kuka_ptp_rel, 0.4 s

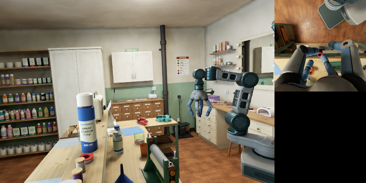R joints 4 -41 -20 107 -1 93 -62, 407 128 288, 0 0 -100, -18 98 0, 13, tips 0 -18 158, 47 0 157, 0 14 157, -47 0 158. Torso joints 586. Base. Camera -68 1125 564, 73 -68 -10, -68 -73 -6

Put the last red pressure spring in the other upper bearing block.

PTP_REL {A1 -0.20, A2 0.09, A3 0.01, A4 0.00, A5 -0.43, A6 0.00, A7 0.53}
GRIP(0.0)
SET_base({forward 24.0, left 0.5, turn_left 3.18})
